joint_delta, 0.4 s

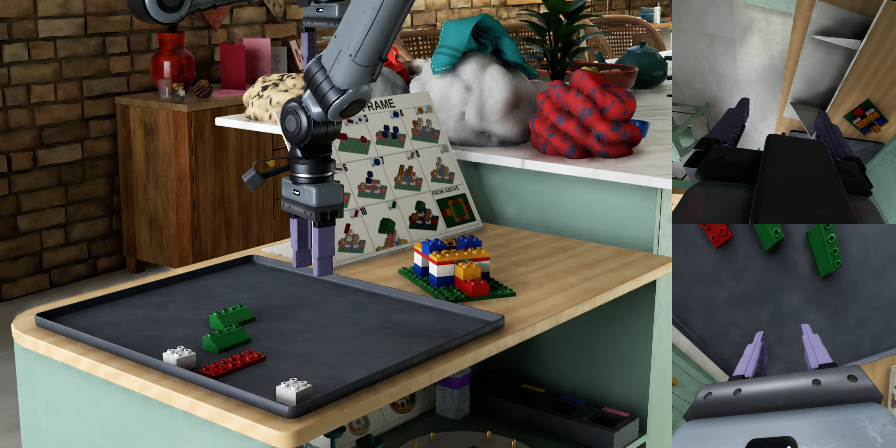R joints -13 63 -71 109 -6 -45 101, 55 -303 103, 0 0 -100, 26 97 0, 48. L joints 23 -6 -13 82 1 -106 13, 546 118 326, 0 0 -100, 0 -100 0, 94. Torso joints 682. Base. Camera -1076 -1389 540, 72 66 -24, 68 -74 0

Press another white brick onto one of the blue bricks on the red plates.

R419465409458727526332500 L500500500501500500500500 B500500500
